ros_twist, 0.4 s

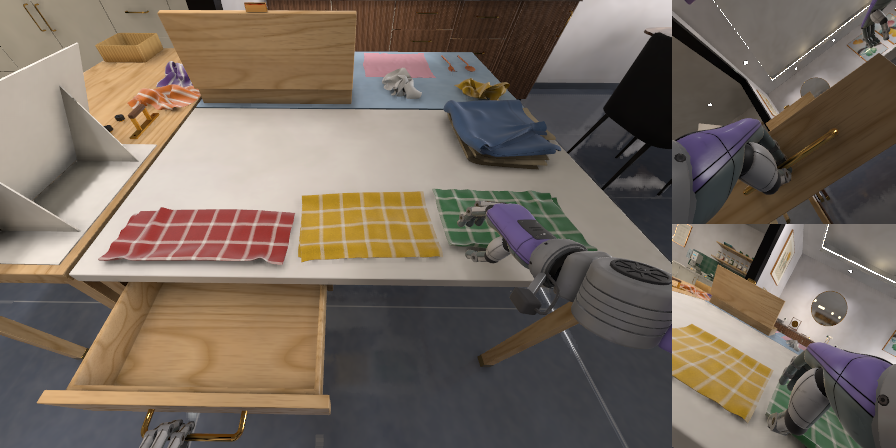R 466 -243 872, 43 16 -89, 90 5 44, 43, tips 15 18 125, 21 76 126, 4 76 126, -13 76 122. L 193 250 697, 78 0 -62, -62 0 -78, 0, tips 14 -45 122, 19 -52 124, 4 -50 122, -12 -52 121. Base. Head 0 50. Camera 180 1 1251, 64 0 -77, 0 -100 0

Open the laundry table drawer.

right_twist: {linear: {x: 0.000, y: 0.000, z: 0.000}, angular: {x: 0.00, y: 0.00, z: 0.00}}
right_gripper: {position: 0.043}
right_thumb: {thumb_x: 0.000, thumb_y: 0.000, thumb_z: 0.000}
right_index: {index_x: 0.000, index_y: 0.000, index_z: 0.000}
right_middle: {middle_x: 0.000, middle_y: 0.000, middle_z: 0.000}
right_ring: {ring_x: 0.000, ring_y: 0.000, ring_z: 0.000}
left_twist: {linear: {x: -0.049, y: 0.001, z: -0.002}, angular: {x: 0.00, y: 0.08, z: 0.00}}
left_gripper: {position: 0.000}
left_thumb: {thumb_x: -0.008, thumb_y: 0.001, thumb_z: 0.002}
left_index: {index_x: 0.000, index_y: 0.000, index_z: 0.000}
left_middle: {middle_x: 0.000, middle_y: 0.000, middle_z: 0.000}
left_ring: {ring_x: 0.000, ring_y: 0.000, ring_z: 0.000}
cmd_vel: {linear: {x: 0.000, y: 0.000}, angular: {z: 0.000}}
head: {pan: 0.00, tilt: 0.00}
